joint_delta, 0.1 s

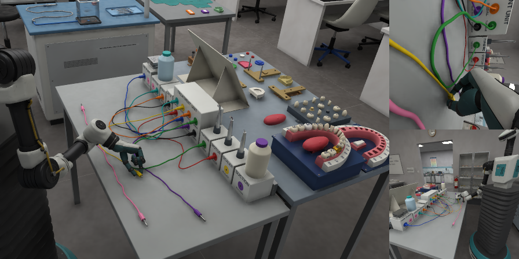R joints -17 14 98 -43 -80 36, 252 -463 13, -44 -56 -70, 78 -63 1, 3, tips 15 35 125, 15 61 127, 7 43 74, -10 41 66, -22 39 60. Torso joints 430. Base. Camera -813 -915 1022, 80 18 -57, 28 -96 9

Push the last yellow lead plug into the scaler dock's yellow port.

R499500499504500500498t502511495i503484494m500500498r500500498l501500498 B500500500
